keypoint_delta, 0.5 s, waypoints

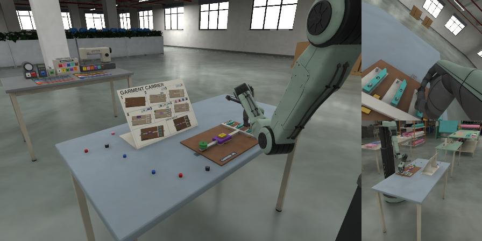R 391 502 1084, 3 100 3, 81 -4 59, 4, tips 22 39 128, 24 70 130, 8 54 76, -13 52 68. Base. Camera 1387, 0 40 92, 100 0 0

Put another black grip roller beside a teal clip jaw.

R500507500504500503497500498t500504498i500496498m500499501r500500500 B500500500
